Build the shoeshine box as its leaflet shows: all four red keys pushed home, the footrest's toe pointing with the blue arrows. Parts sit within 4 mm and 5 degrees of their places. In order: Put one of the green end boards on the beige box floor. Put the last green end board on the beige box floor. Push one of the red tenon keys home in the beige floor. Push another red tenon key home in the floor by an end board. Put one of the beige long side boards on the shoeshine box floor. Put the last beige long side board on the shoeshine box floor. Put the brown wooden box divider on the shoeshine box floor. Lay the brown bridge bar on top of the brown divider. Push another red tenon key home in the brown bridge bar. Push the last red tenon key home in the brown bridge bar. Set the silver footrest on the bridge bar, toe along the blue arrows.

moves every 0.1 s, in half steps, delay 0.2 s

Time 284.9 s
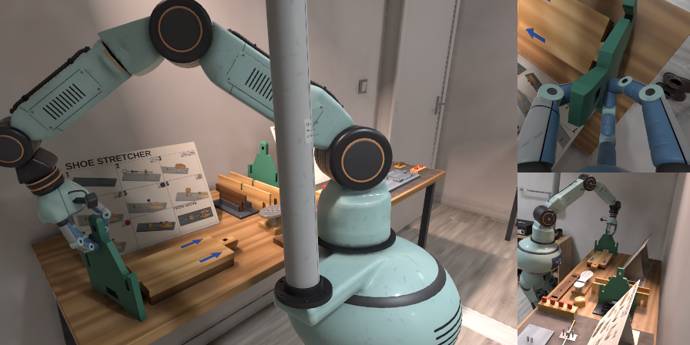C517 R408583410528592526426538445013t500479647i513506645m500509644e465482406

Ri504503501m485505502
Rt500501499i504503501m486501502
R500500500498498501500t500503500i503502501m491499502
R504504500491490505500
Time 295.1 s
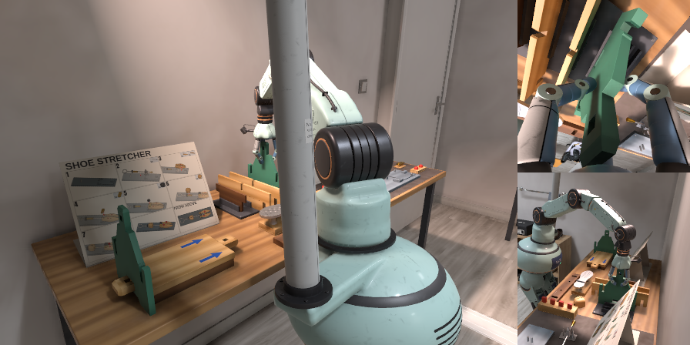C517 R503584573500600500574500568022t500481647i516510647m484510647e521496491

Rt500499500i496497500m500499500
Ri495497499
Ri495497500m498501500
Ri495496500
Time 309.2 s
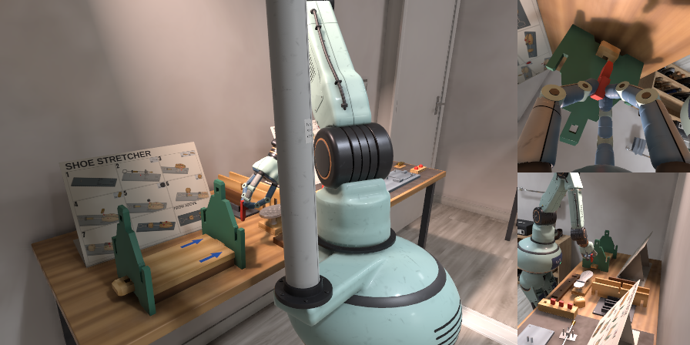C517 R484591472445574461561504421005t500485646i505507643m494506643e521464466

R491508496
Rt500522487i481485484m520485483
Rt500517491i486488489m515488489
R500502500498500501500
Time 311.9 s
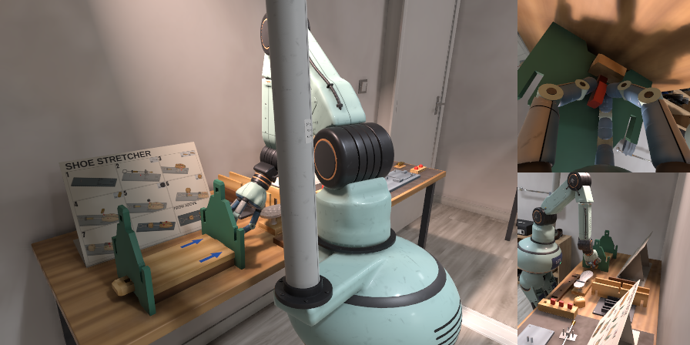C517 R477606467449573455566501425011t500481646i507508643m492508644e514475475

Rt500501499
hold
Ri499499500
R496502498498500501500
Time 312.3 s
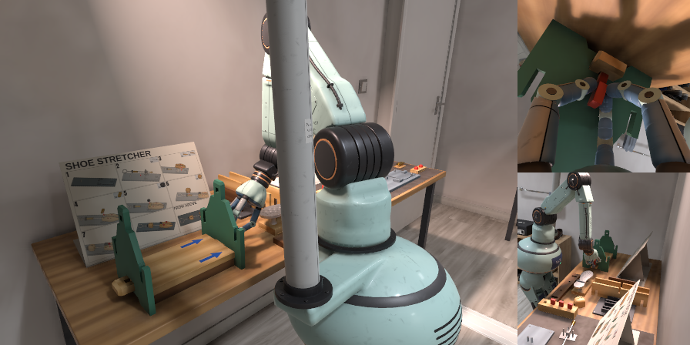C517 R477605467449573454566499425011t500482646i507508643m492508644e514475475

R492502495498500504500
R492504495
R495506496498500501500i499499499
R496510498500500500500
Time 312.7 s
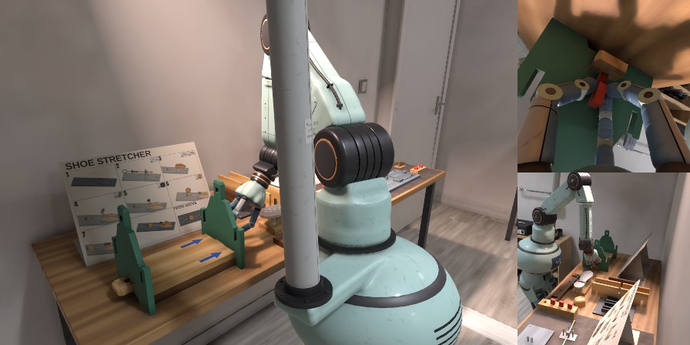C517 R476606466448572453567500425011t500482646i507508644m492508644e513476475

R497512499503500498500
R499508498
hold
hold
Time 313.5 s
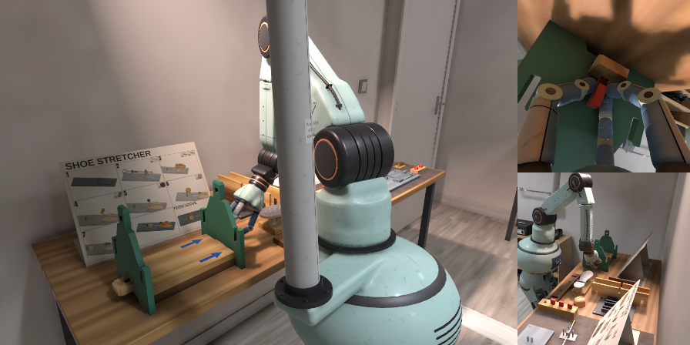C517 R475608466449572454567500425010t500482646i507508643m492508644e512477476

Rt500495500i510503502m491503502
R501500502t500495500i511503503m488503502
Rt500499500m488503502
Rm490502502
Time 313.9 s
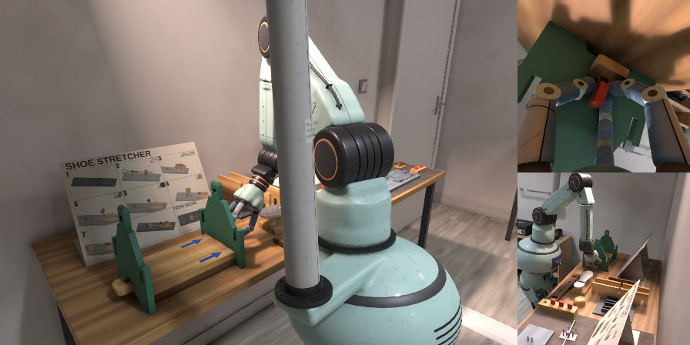C517 R476608466449572454567500425022t500478646i514510645m486510645e512477476

R503500501i504500502m491502503
R504500502i505500502
R504496502m494501502
R502492503t500500501i505501502
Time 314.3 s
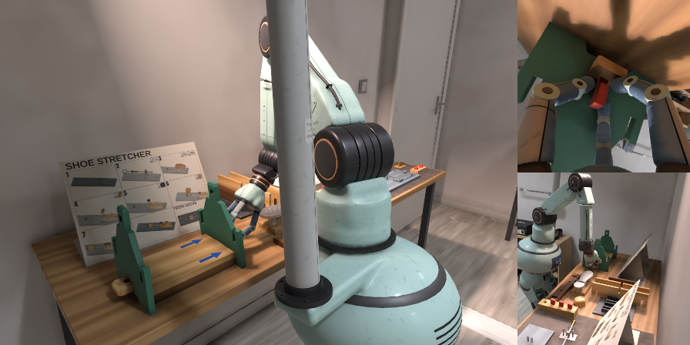C517 R476608466449572454567500425027t500478646i516510646m479511647e513477476

R501492502m498501501
R501492502i500501500m500500501
Ri498500499m501500500
R500498500m504499499
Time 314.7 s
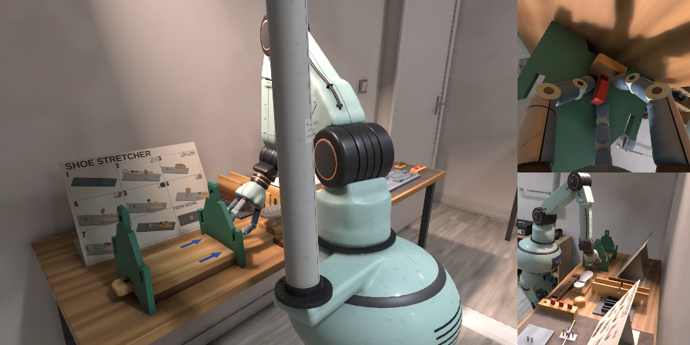C517 R477606467449572454567500425032t500478647i521511648m476512648e514475475

Rm504499499
Rm504499499
hold
hold
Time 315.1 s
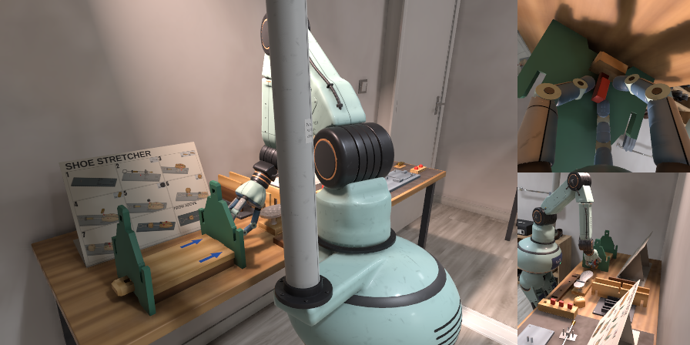C517 R477606467449572454567500425029t500478647i519511647m480511647e514475475

R503498501497500499500t500502499i499499499m502499499
R503496501t500506497i494496497m507496497
Rt500504500i496498500m504498500
hold
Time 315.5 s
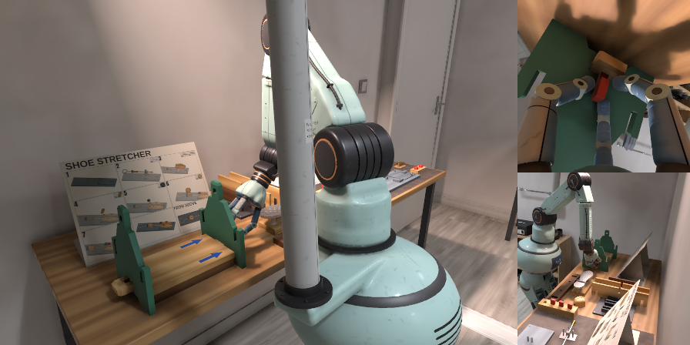C517 R477605467449572453567499425024t500480646i518510646m482510646e514475475

Rt500501500i499500500m501499500
Rt500511495i487493493m514492493
Rt500517491i480489488m521488487
Rt500513494i486492492m515490491
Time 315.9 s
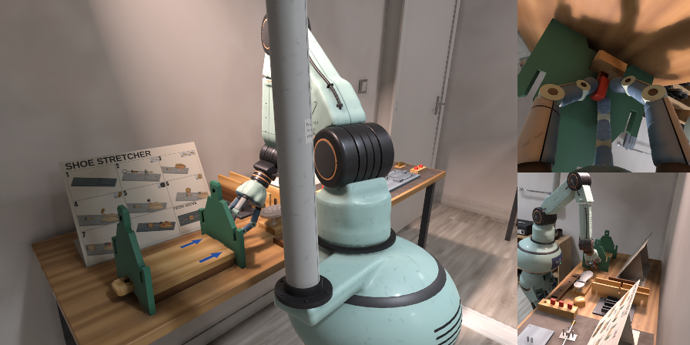C517 R477605467449572453567499425015t500484646i513508645m487508645e514475475

R496498498499500503500t500510496i494495497m504493497
R494496494t500505498i501498501m494496502
R492496491498500501500t500504498i502499501m492496502
R490498492498500501500t500503499i504500502m493496502
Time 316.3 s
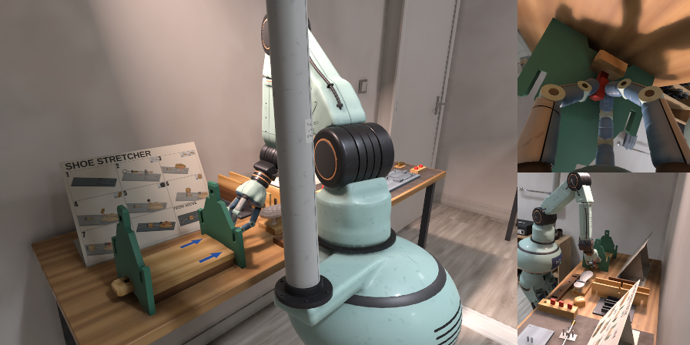C517 R477605467448571453567499425008t500485646i509506643m494508643e514475475

Rt500502499m496496501
Rm498497500
Rt500505497i498499499m502495498
Rt500513494i488494493m512490492
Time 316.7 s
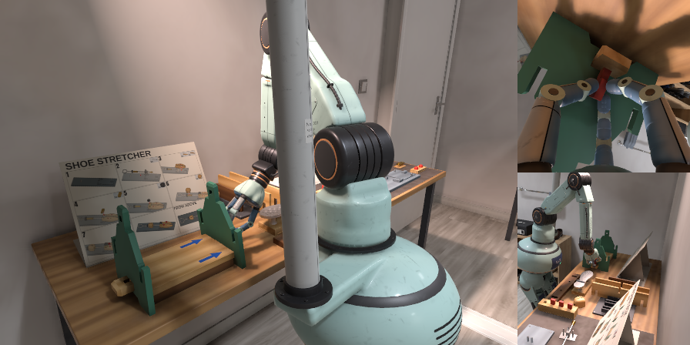C517 R475604466448571453567499425013t500484646i512506645m488507646e513475474

Rt500521489i478488485m521484484
Rt500524486i475486480m524483480
Ri477487482m518483484
R498506497502500499500t500524485i480489485m511483488
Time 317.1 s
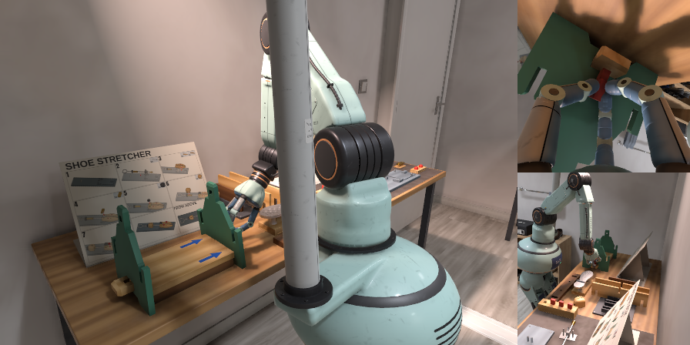C517 R476604466448571453567499425005t500485646i508504642m497507642e513475474

R496514498502500496500i482491488m510482489
R496520498504500495500m510481489
R496522498504500495500i485492490m518485484
R496516493t500521487i485494489m518483483
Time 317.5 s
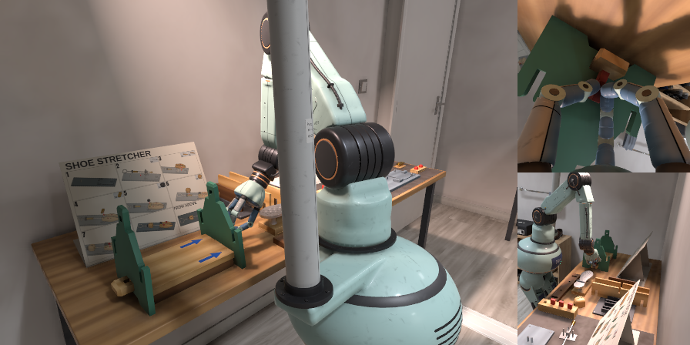C517 R476606466449573454567500426000t500488644i503499638m497508642e513475475

Rt500516491i486494490m516485485
Rt500516491i485493490m517484485
Rt500517491i484493489m517483484
Rt500515492i487494491m515485486
R497504495t500511495i491497495m510487491
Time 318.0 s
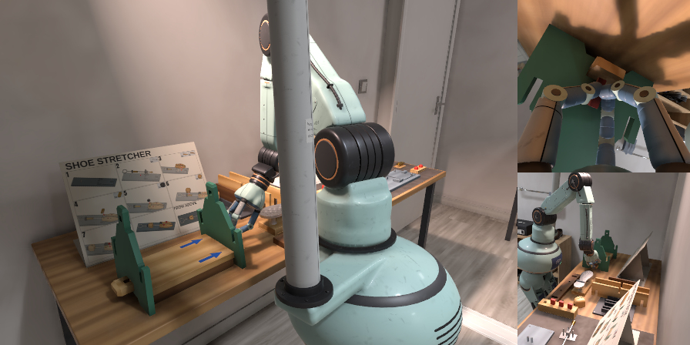C517 R476608467450574455566500425000t500491643i503500639m497508642e512476475

R499504498t500507497i495499498m506490494
R504502502t500506498i498500500m504491496
R509496507t500494503i510508507m491502504
R509484511i510508507m491502504
R507474512t500497502i508507506m494498503
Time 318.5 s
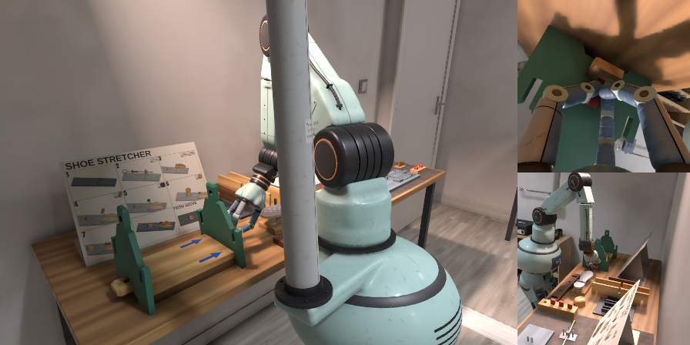C517 R477607467450574455567499425001t500489645i504500640m495508643e513476475

R501470506498500501500m496498502
R494470501
R491472501
R490474499
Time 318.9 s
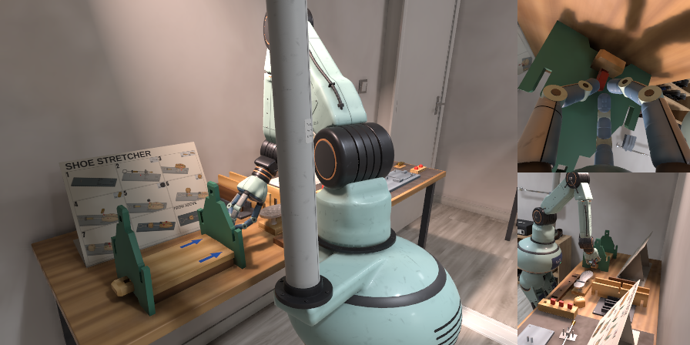C517 R478601469450573454567499425012t500485647i512507646m488507647e515471472

R495484499
hold
hold
R495502499498500504500t500506500i497498501m505497500
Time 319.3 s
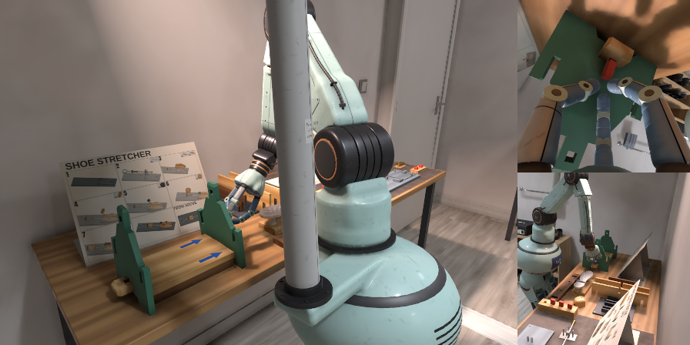C517 R477598469450573454567499425012t500486647i512507646m487507647e516469469

R491502496496500505500
R490504495496500505500t500506500i496498500m506497499
R491506493494500506500t500506499i495497499m506497499
R491504493496500505500t500505500i495497500
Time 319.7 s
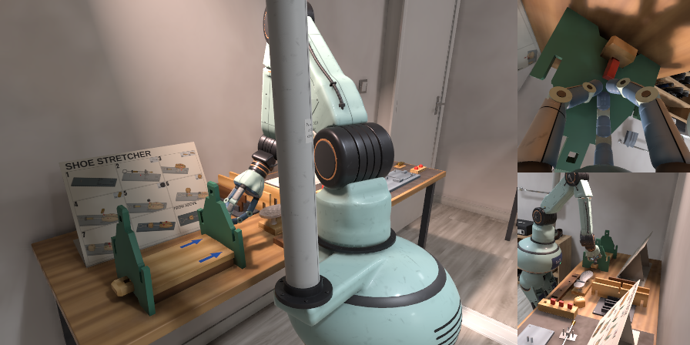C517 R475598468448571453567499425003t500491647i510506647m492504647e515470471

R493504497498500504500i495497500
R496508498t500504498i496498497m505497497
R499512498t500506497i494496496m507495496
R500512500
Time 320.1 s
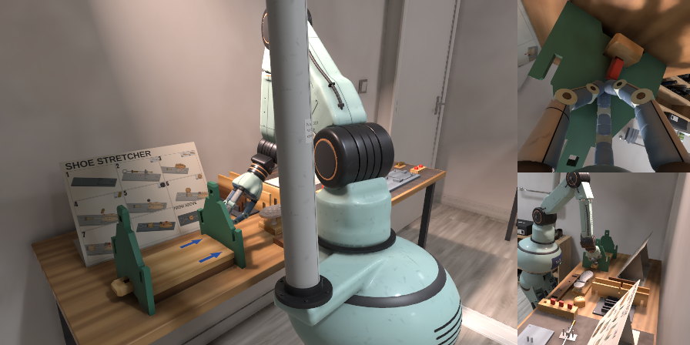C517 R473599467446568451567499426000t500493648i507504648m493504648e514473473

R500512500i494496497m507495497
R500512500
R500510500
hold
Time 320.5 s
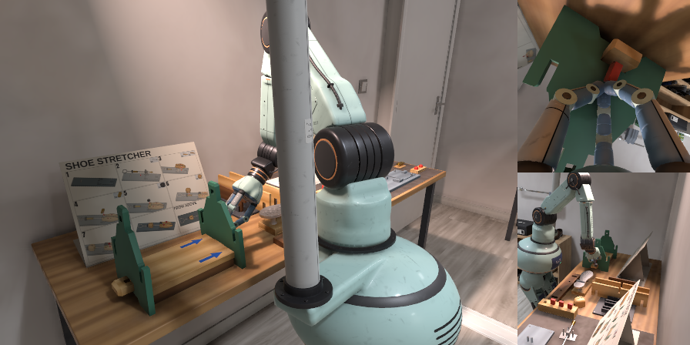C517 R474602467446568451567499426000t500493647i506504647m494504648e513475474

Rm507496496
Ri496497498
Rt500505497
hold
hold
hold
Rm506496496
Ri497498498
Rt500505497
hold
Ri497498498
Rt500504498
hold
hold
Rm505496497
Ri497498498
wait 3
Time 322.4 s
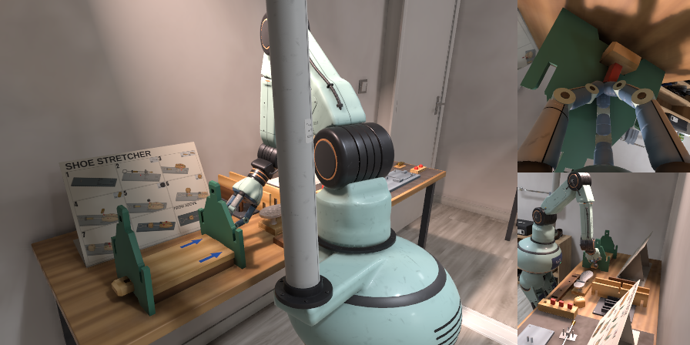C517 R474602467446568451567499426000t500493647i506504646m493504647e513475475

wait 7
Rm505497496
hold
Rt500504498m505497497
hold
hold
Rt500503498
Ri497498498
hold
R501498502i497499498
R507486508t500497499i502502499m499500498
R515468514t500486500i512507501m489506500
R515442514502500499500t500480500i517510501m482510500
R511418510502500496500t500482500i516509501
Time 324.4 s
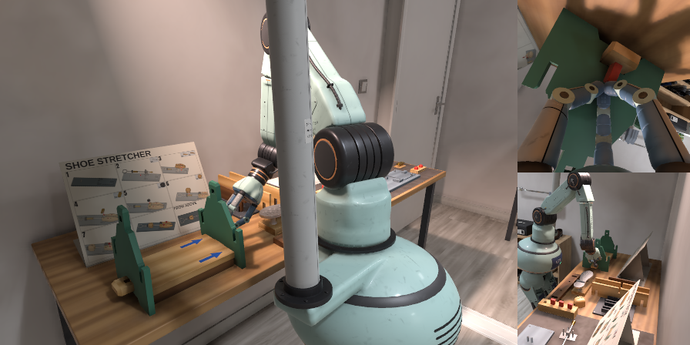C517 R475600468446568451567499426001t500491646i507505646m493504646e515473473

R496398498505498492500t500490500
R484382489508498490500t500497500i504502500
R477382481515498482500m499501500
R472400477521500473500t500501500
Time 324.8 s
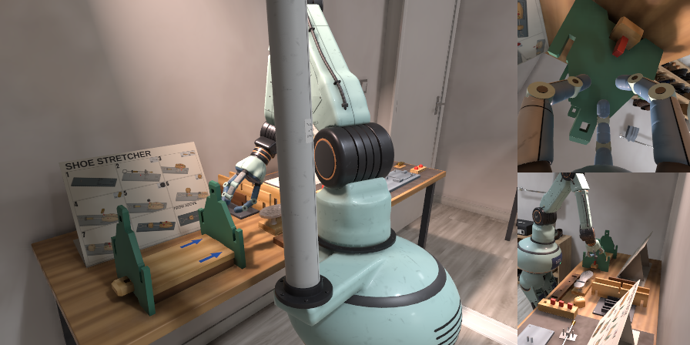C517 R475581470449572453567500426039t500472646i523514647m476513647e521456454

R465440472526500470500m501500500
R461484470524498474500t500501500i499499500
R468510477514500485500
R479522489504500495500t500501500m501500500
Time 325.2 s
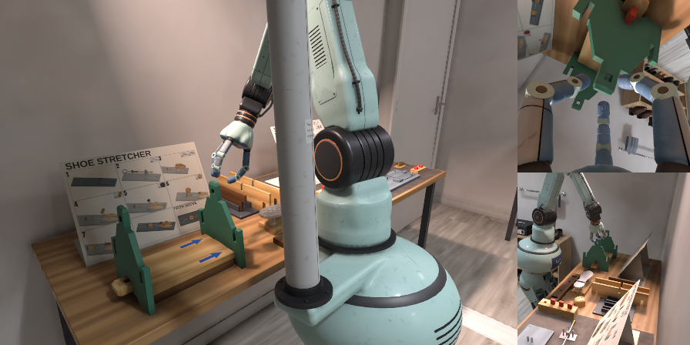C517 R469564465465588468567500426040t500472646i524514647m476514647e525447432

R491528496
R497530502
R503524505
R508516509
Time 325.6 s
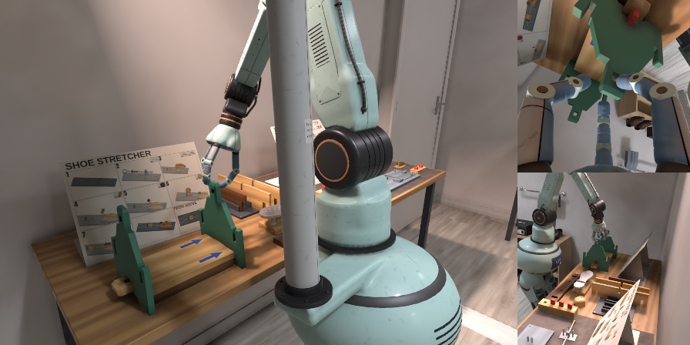C517 R465569463469591471567499426038t500473646i523514647m477514647e521448434

R512508512
R513502511
R513500511
R513502511
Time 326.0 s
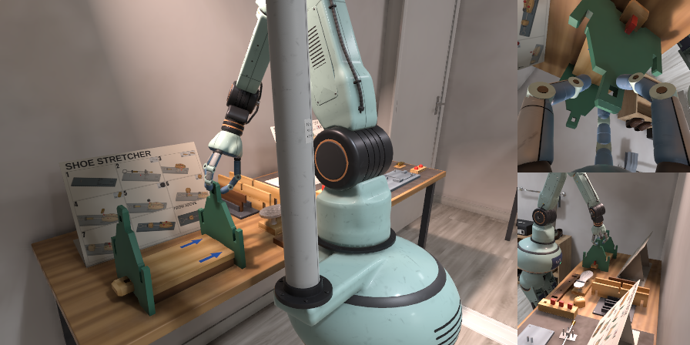C517 R467572465469590471567500426037t500473646i523514647m477514647e521449436

R507502508
R502500503
hold
hold
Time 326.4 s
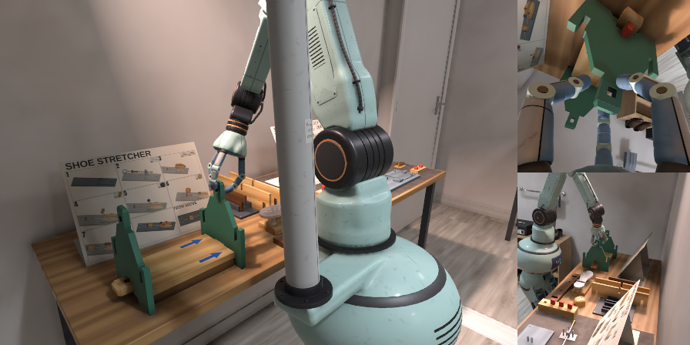C517 R469572466469590471567500426037t500473646i523514647m477514647e521449437

R501500502
R501498502
R498484497
R494466494500502500500t500504500i497498500m504498500
R499458498502504499500t500505498i493496497m507495497
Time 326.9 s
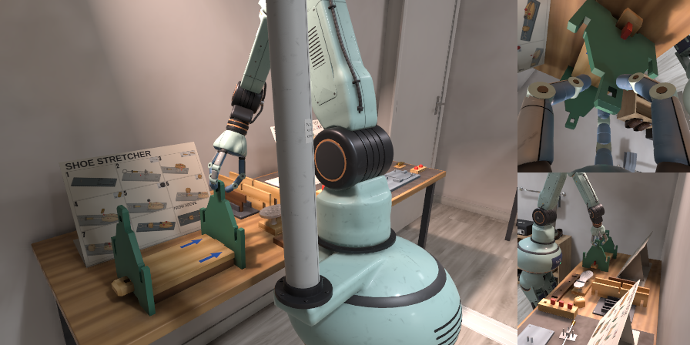C517 R469571467469590471567499426038t500473646i523514647m477514647e522449436

R511462507502508499500t500512495i484490493m517490492
R539476526502516499500t500503499i497498499m504497498
R566492544503524498500t500506498i493496497m508496497
R584504559505528497500t500496502i504502503m495503503
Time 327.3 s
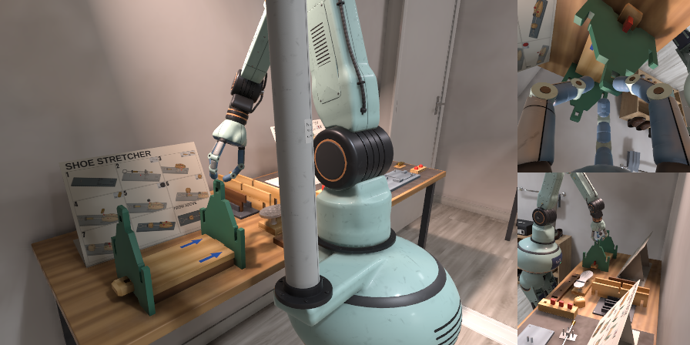C517 R471563468467591474563500422017t500481643i513508643m487507643e527446430

R594514563506530499500t500496503i506504504m493504504
R598520567506536499500i507504504
R596524566506540499500
R596530566507542500500
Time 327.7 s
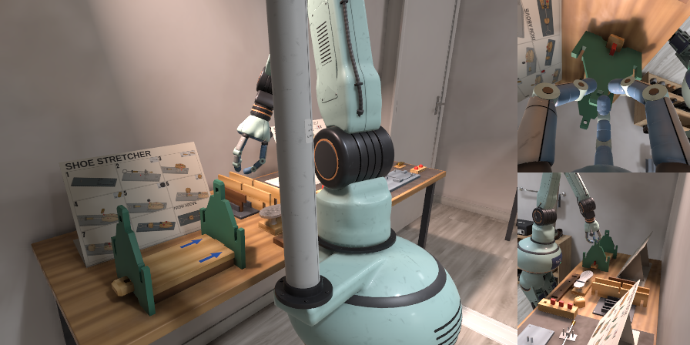C517 R490564481463592485544503410023t500479646i517510646m484509645e531445430

R597534565508546502500
R595536565508548505500
R596538566507552508500
R595540565506554510500
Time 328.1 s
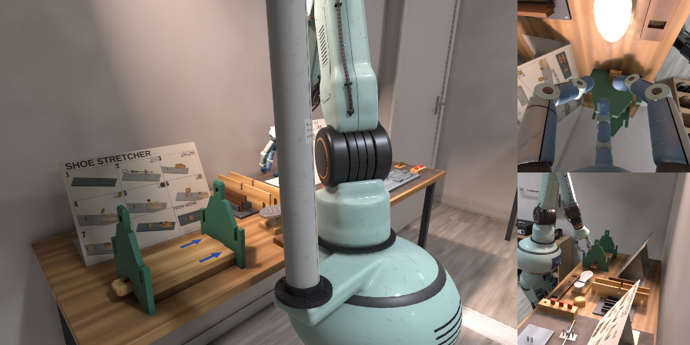C517 R511570495459591502513508401028t500477647i519511647m481511647e535447438

R595542565507552512500
R596542564507552515500
R596544564505550516500
R594544563505544516500
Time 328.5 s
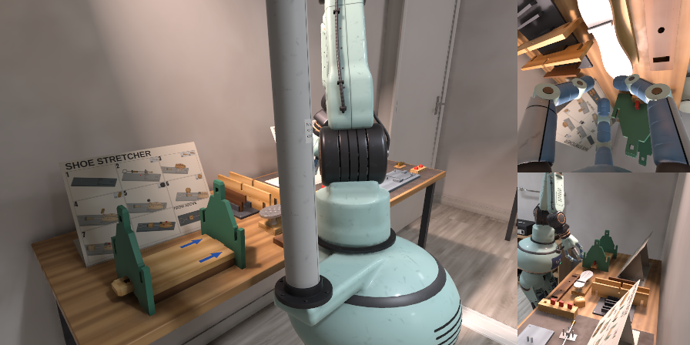C517 R531579509455586522473511404029t500478647i519511647m481511647e545453452

R596544566506542517500
R595542565505538516500
R595544565503532517500
R595544565502528515500
